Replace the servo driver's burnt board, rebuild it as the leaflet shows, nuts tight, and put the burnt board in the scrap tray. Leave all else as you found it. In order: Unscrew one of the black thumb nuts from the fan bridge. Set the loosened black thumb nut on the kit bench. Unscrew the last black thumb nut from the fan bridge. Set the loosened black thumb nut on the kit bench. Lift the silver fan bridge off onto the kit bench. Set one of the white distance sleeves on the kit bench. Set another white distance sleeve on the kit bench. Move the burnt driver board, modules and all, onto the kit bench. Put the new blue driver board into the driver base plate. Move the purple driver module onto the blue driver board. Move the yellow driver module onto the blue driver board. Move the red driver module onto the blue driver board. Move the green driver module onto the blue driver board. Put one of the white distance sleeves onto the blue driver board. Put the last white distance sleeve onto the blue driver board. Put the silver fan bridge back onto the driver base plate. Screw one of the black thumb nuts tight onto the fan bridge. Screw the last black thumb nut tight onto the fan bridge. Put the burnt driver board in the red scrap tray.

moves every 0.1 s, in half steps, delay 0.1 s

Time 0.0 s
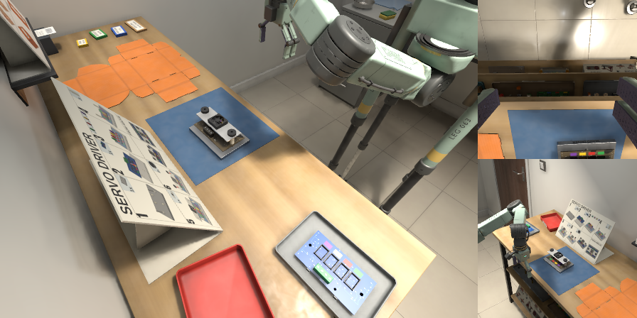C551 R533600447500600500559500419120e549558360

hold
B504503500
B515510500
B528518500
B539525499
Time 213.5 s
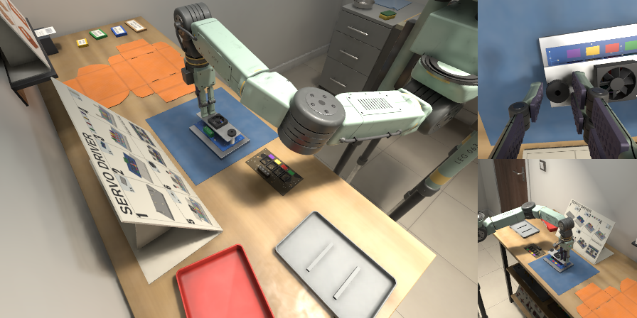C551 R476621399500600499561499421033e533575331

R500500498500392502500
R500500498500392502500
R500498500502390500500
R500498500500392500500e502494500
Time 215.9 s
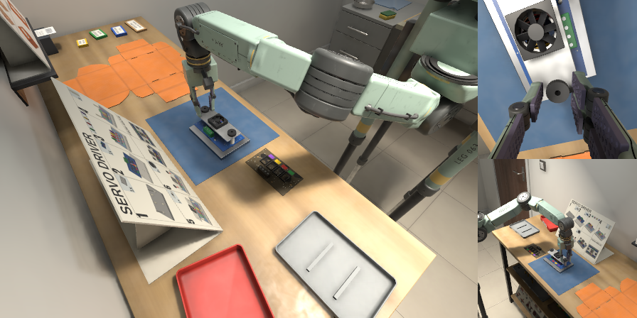C551 R476621399500600499407500464033e538558333

R500500500500502500500
R500500500500512500500
R500500500500546500500
R500500498500584500500
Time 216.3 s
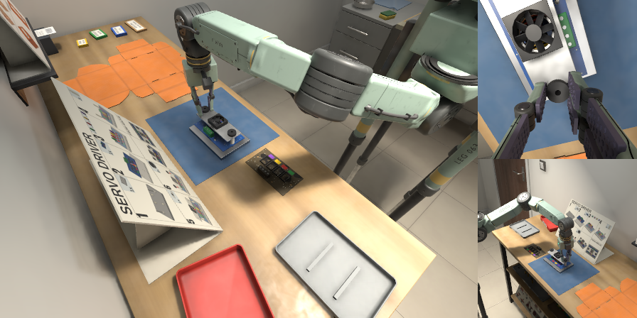C551 R476621399500600499402500479024e538559333

R500500498502602500500e492526490
R500500498500606500500
R498500500500608500500
R498500500500610500500
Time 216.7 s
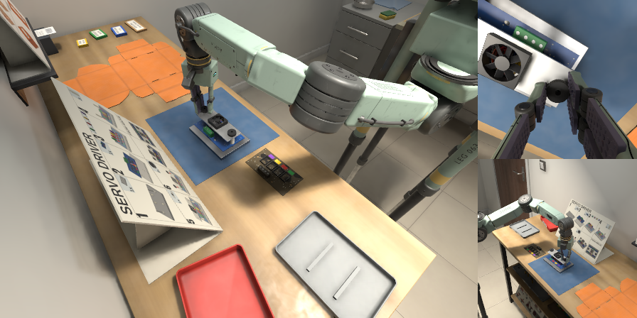C551 R476621399500600500411500546024e537563332

R498500500500610500500
R498500500500610500500
R498500500500610500500
R498500500500610500500
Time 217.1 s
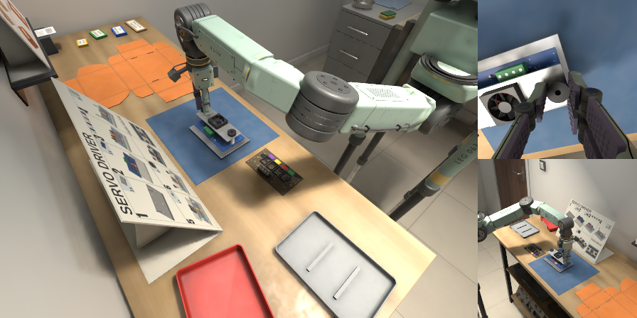C551 R476621399500600500484500599023e535568331

R498500500500608500500
R498500500500608500500
R500500500500610500500
R500500500500608500500
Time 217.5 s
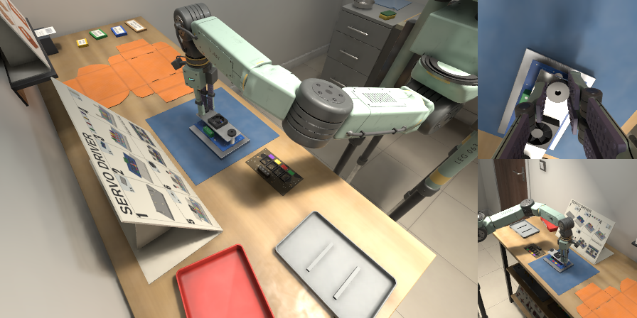C551 R476621399500600500553500585023e534570331

R500500500500608500500
R500500500500610500500
R500500500500610500500
R500500500500610500500
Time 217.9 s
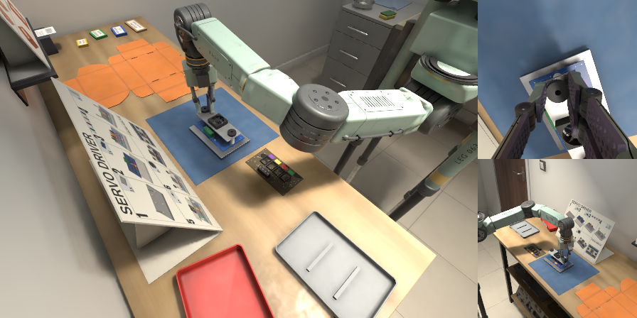C551 R476621399500600500598500519023e534573331

R500500500500608500500
R500500500500610500500
R500500500500608500500
R500500500500608500500
